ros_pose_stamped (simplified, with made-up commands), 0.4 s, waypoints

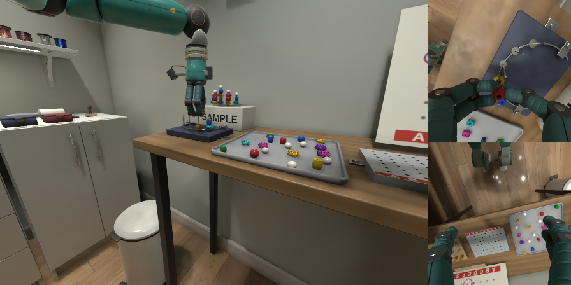R 370 41 1045, 0 0 -100, 0 100 0, 126, tips 0 -75 146, 12 74 147, -12 74 147. L 456 434 866, 1 0 -100, 80 60 1, 10, tips 0 15 130, 12 -12 130, -12 -12 130. Base. Camera 157 66 924, 67 68 -28, 71 -70 0
right_pose: {position: {x: 0.3697, y: 0.0414, z: 1.0451}, orientation: {x: 0.001, y: 1.000, z: 0.000, w: 0.000}}
right_gripper: {position: 0.1261}
right_thumb: {thumb_x: 0.0000, thumb_y: -0.0749, thumb_z: 0.1456}
right_index: {index_x: 0.0115, index_y: 0.0736, index_z: 0.1467}
right_middle: {middle_x: -0.0115, middle_y: 0.0736, middle_z: 0.1467}
left_pose: {position: {x: 0.4560, y: 0.4336, z: 0.8662}, orientation: {x: 0.449, y: 0.893, z: 0.002, w: 0.005}}
left_gripper: {position: 0.0098}
left_thumb: {thumb_x: 0.0000, thumb_y: 0.0148, thumb_z: 0.1301}
left_index: {index_x: 0.0115, index_y: -0.0121, index_z: 0.1301}
left_middle: {middle_x: -0.0115, middle_y: -0.0122, middle_z: 0.1303}
base: {forward: 0.0000, left: 0.0000, turn_left: 0.000}

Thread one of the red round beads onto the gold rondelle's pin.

right_pose: {position: {x: 0.3698, y: 0.0414, z: 1.0450}, orientation: {x: 0.001, y: 1.000, z: 0.000, w: 0.000}}
left_pose: {position: {x: 0.4561, y: 0.4335, z: 0.8422}, orientation: {x: 0.449, y: 0.893, z: 0.002, w: 0.006}}
left_gripper: {position: 0.0074}
left_thumb: {thumb_x: 0.0000, thumb_y: 0.0134, thumb_z: 0.1296}
left_index: {index_x: 0.0115, index_y: -0.0111, index_z: 0.1297}
left_middle: {middle_x: -0.0115, middle_y: -0.0110, middle_z: 0.1299}
